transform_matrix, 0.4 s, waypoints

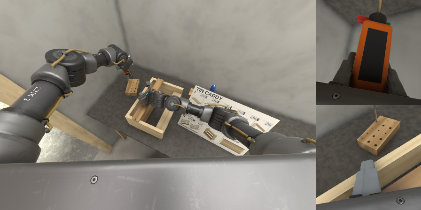R 587 94 147, 63 54 -56, 65 -76 0, 0. L 811 219 211, 72 26 -64, -34 94 0, 42. Base. Camera 117 -3 765, 53 -2 -85, -3 -100 0
right matrix: 0.431 0.645 0.631 0.587 0.359 -0.764 0.536 0.094 0.828 -0.004 -0.561 0.147; gripper: 0.000
left matrix: -0.601 -0.338 0.724 0.811 -0.217 0.941 0.259 0.219 -0.769 -0.002 -0.639 0.211; gripper: 0.042
base: 0.000 0.000 0.000

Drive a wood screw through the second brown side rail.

right matrix: 0.437 0.645 0.627 0.588 0.365 -0.765 0.531 0.094 0.822 -0.003 -0.569 0.143
left matrix: -0.603 -0.337 0.723 0.812 -0.217 0.942 0.258 0.219 -0.768 -0.001 -0.641 0.211; gripper: 0.032
